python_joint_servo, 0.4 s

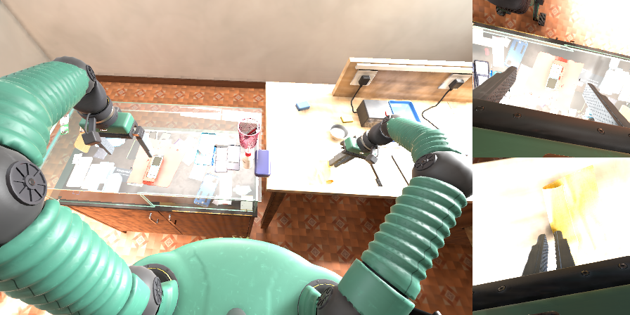R joints 37 65 19 66 0 60 -28, 558 -357 973, -1 34 -94, -2 94 34, 13. L joints 20 9 -3 108 1 63 -23, 413 340 1210, 0 0 -100, 0 100 0, 110. Torso joints 781. Base. Head 5 60. Camera 101 4 1751, 50 4 -86, 8 -100 0
right.servo_j([0.645, 1.132, 0.337, 1.151, 0.004, 1.052, -0.493])
right.gripper.move(0.013)
left.servo_j([0.341, 0.166, -0.056, 1.876, 0.012, 1.100, -0.401])
left.gripper.move(0.110)
torso.move(0.781)
base.move(0.000, 0.000, 0.000)
head.move(0.081, 1.042)

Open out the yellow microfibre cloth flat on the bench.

right.servo_j([0.630, 1.039, 0.323, 1.213, -0.007, 1.050, -0.457])
right.gripper.move(0.018)
left.servo_j([0.342, 0.166, -0.057, 1.877, 0.012, 1.099, -0.403])
base.move(0.000, 0.000, 0.001)
